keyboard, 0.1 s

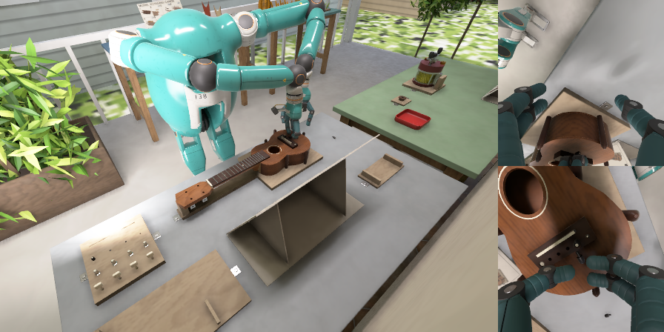R 156 567 782, 5 100 -5, -13 6 99, 13, tips 0 -16 130, 12 14 130, -12 14 131. L 191 587 917, -8 96 -27, 95 0 -30, 89, tips 0 54 145, 12 -53 147, -12 -53 147. Base. Camera 646, -2 68 73, 100 3 0

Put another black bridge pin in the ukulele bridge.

R> f2 s1 L> x1
